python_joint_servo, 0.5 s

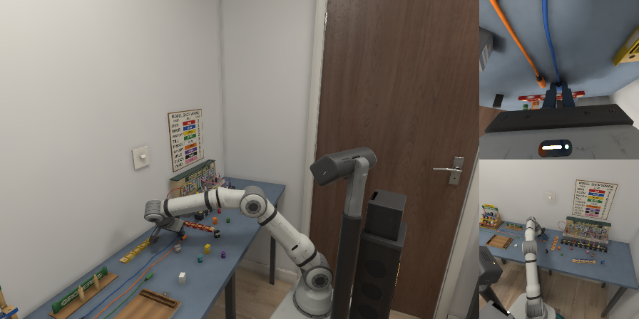R joints -37 34 67 -36 94 -65, 594 246 16, 16 -61 -78, 97 25 1, 10. Torso joints 148. Base. Camera -205 836 622, 59 -76 -27, -79 -61 -1
arm.servo_j([-0.652, 0.601, 1.173, -0.620, 1.648, -1.127])
arm.gripper.move(0.010)
torso.move(0.148)
base.move(0.000, 0.000, 0.000)

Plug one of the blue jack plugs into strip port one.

arm.servo_j([-0.644, 0.585, 1.138, -0.603, 1.668, -1.120])
arm.gripper.move(0.000)
